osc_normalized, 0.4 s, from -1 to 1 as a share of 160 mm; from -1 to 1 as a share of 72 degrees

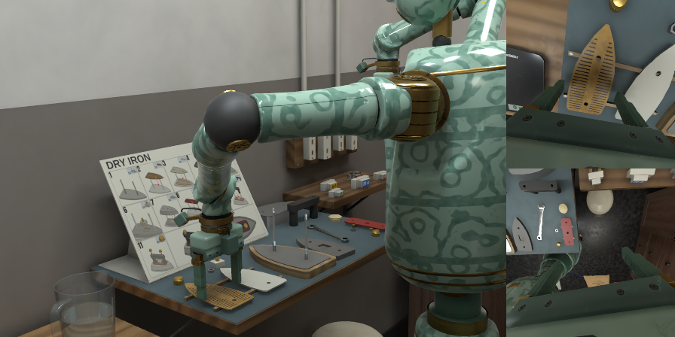R 299 -414 306, 0 0 -100, 0 -100 0, 110. L 416 301 33, -1 -1 -100, -18 -98 1, 93. Base. Camera -249 1285 525, 49 -84 -21, -87 -50 -3

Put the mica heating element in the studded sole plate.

[0.000, 0.000, 0.000, 0.000, 0.000, 0.000, -1.00, -0.017, 0.005, -0.075, 0.000, -0.006, -0.007, -0.69, 0.000, 0.000, 0.000]
